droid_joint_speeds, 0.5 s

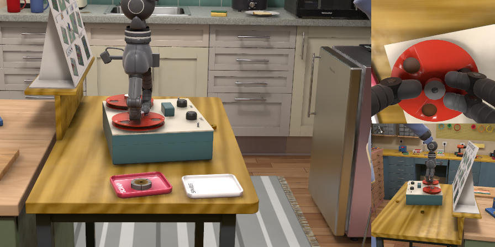R joints 136 2 -134 102 -40 37 -90, 724 83 102, 0 0 -100, 15 -99 0, 28, tips 0 -26 159, 15 24 161, -15 25 160. Torso joints 548. Base. Camera 355 1443 512, 18 -94 -29, -98 -19 2

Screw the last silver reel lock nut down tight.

[0.17, -0.16, -0.28, 0.04, 0.45, 0.08, -1.78, 0.82, 0.000, 0.000, 0.000, 0.000, 0.000, 0.000, 0.000, 0.000, 0.000, -0.001, 0.000, 0.000, 0.000]
